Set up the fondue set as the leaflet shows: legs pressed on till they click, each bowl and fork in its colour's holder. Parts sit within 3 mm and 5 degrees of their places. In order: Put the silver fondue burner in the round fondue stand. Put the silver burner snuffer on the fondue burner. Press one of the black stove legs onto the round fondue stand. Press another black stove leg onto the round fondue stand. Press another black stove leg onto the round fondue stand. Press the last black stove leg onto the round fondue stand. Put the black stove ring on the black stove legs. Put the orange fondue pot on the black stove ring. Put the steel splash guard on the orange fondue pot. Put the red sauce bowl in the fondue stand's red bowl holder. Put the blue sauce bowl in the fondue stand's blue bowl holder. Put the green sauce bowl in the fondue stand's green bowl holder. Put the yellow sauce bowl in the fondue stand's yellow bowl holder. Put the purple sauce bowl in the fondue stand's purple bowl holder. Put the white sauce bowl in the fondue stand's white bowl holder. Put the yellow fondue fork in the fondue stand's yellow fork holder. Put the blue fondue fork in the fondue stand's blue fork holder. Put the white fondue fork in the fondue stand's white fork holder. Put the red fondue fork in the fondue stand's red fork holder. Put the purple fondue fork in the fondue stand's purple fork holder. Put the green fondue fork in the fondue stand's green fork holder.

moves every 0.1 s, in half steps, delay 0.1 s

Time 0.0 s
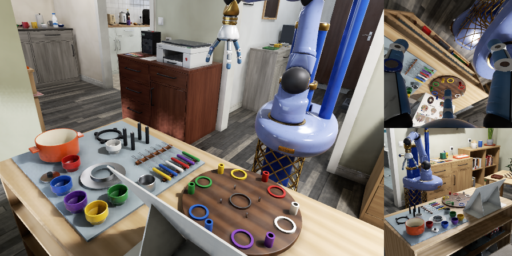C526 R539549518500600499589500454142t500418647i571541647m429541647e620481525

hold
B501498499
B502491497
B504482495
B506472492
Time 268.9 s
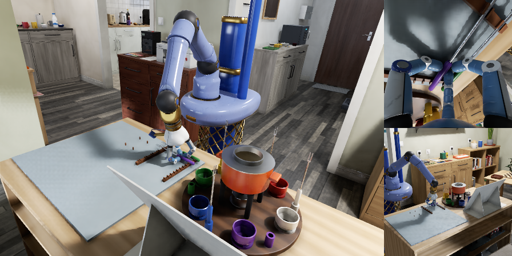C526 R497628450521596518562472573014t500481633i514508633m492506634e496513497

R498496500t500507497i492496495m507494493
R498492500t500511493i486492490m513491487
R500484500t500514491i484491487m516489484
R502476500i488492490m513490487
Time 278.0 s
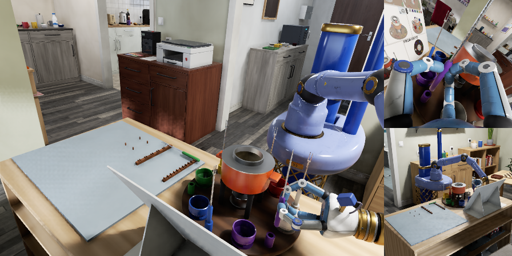C526 R554594356411508545545504589006t500484631i508506630m496505631e617536389

R496536503506500511500
R496540503506500509500
R498530502
R500520502500500502500
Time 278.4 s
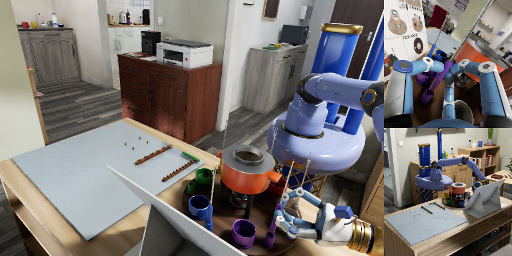C526 R553600357411501545545503589006t500484631i508506630m496505631e617543387

R500516500
R500516500
R498514500
R500510500
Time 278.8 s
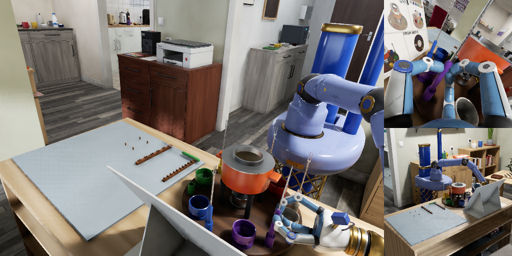C526 R553604357411501545545504589006t500484631i508506630m496505631e617547386

hold
hold
hold
R500510502
R500520502
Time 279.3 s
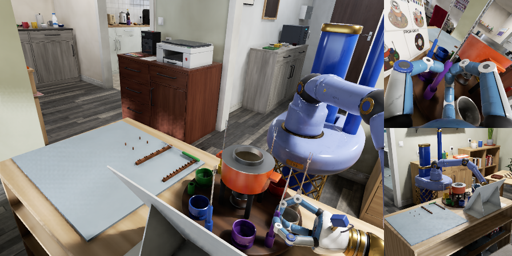C526 R553604357411501545545504589006t500484631i508506630m496505631e617548386

R498524500
R498522500
R500518500
R500512500
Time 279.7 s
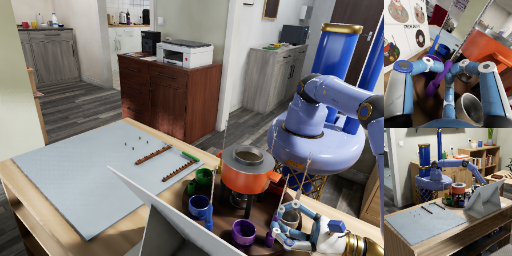C526 R553609357411501545545504589006t500484631i508506631m496505631e617552385

R500506500
hold
hold
hold
hold
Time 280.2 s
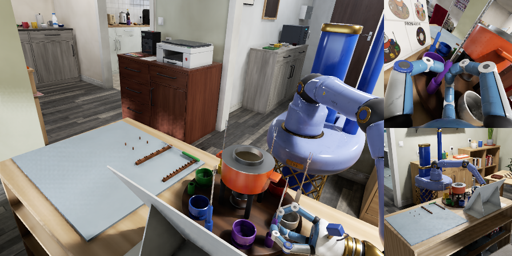C526 R553611357411501545545504589006t500484631i508506631m496505631e617553385

Rt500507497i493495495m507494494
Rt500499500i499500500m501500500
Ri501500500m499500500
Rt500499499i502501499m499501499
Rt500499499i502501499m498501499
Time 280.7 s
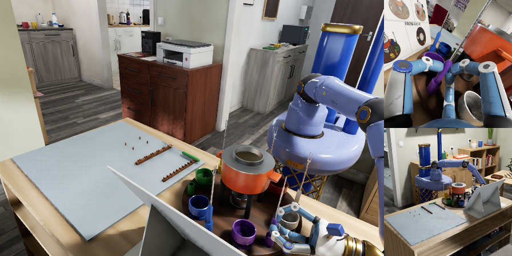C526 R553611357411501545545504589008t500482632i508506631m495506632e617553385

Rt500498499i502501500m498501499
Rt500494501i506503501m489504500
Rt500495501i507503502m487504501
Rt500497501m490503502
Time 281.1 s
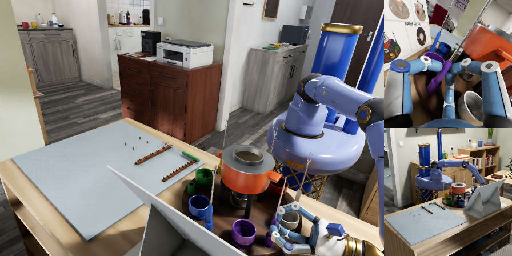C526 R553611357411501545545504589014t500479632i511508631m492508631e617553385

Rt500501500m495501501
Rt500503500
hold
Ri501500500
